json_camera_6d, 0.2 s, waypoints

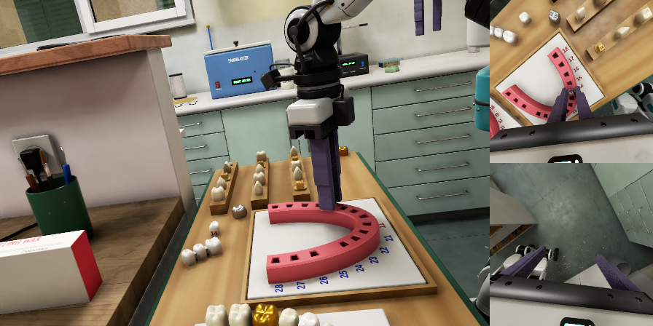R 610 -444 1215, 16 94 31, 72 -33 62, 128. L 137 56 586, 17 94 31, 53 -35 77, 20. Base. Camera 322, -16 -94 -31
{"right": {"position": [0.610, -0.444, 1.215], "rotation": [-0.679, -0.120, 0.725, 0.716, -0.329, 0.616], "gripper": 0.128}, "left": {"position": [0.137, 0.056, 0.586], "rotation": [-0.831, -0.035, 0.556, 0.531, -0.351, 0.771], "gripper": 0.020}, "base": [0.000, 0.000, 0.000]}

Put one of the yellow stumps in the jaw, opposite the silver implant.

{"right": {"position": [0.610, -0.444, 1.215], "rotation": [-0.678, -0.120, 0.725, 0.716, -0.329, 0.616], "gripper": 0.128}, "left": {"position": [0.134, 0.042, 0.583], "rotation": [-0.831, -0.036, 0.555, 0.531, -0.350, 0.772], "gripper": 0.020}, "base": [0.000, 0.000, 0.000]}
